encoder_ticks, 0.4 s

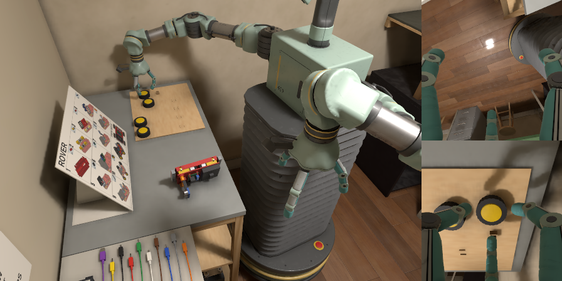R joints 89 66 -102 57 -112 94 -89, 481 -616 53, 0 0 -100, -63 -78 0, 68, tips 0 -42 147, 36 21 147, -36 21 147. L joints 133 72 -100 120 -118 142 -94, 333 368 313, 0 0 -100, 0 -100 0, 142, tips 0 82 147, 71 -41 147, -71 -41 147. Torso joints 325. Base. Camera 681 668 825, -29 -68 -67, -91 41 -2
3064,2803,886,2698,779,3123,1033,68,0,-42,147,36,21,147,-36,21,147,3560,2862,913,3408,711,3661,984,142,0,82,147,71,-41,147,-71,-41,147,325,0,0,2048

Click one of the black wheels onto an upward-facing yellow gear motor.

3038,2795,892,2684,793,3098,1037,68,0,-42,147,36,21,147,-37,21,147,3560,2862,913,3408,711,3661,984,142,0,82,147,71,-41,147,-71,-41,147,325,0,0,2048
